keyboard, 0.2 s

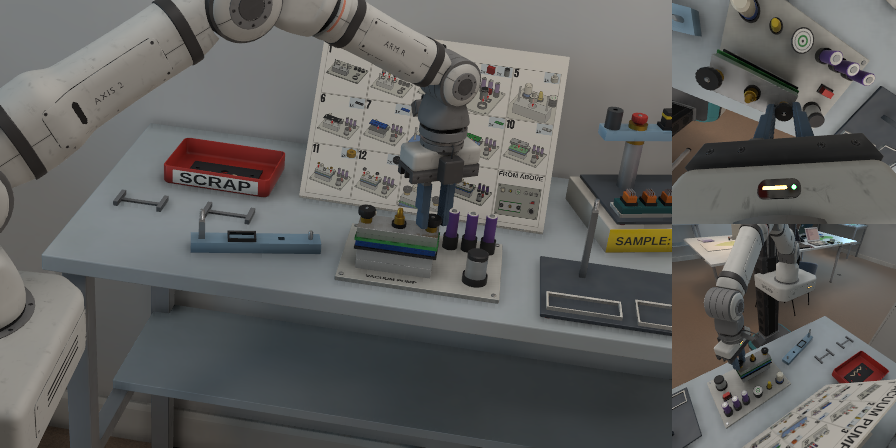R 202 762 1499, 1 100 0, 92 -1 40, 24. Base. Camera 863, 3 46 89, 100 -7 0

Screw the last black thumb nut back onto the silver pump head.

> x8
